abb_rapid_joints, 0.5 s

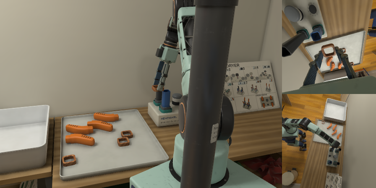R joints 32 45 -5 64 19 77 67, 561 -280 235, 7 25 -96, -95 31 1, 49. Torso joints 418. Base. Camera -317 415 608, 77 -52 -35, -56 -83 1
MoveAbsJ [31.6,44.8,-5.3,64.1,18.6,77.2,67.4], vmax, fine, tool0;
g_MoveTo 49.5;
Set_torso [418.4];
Set_base [0.0,0.0,0.0];

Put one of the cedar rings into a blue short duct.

MoveAbsJ [36.5,55.9,-5.6,44.5,18.7,86.0,65.3], vmax, fine, tool0;
g_MoveTo 40.4;
Set_base [-0.1,0.2,0.0];
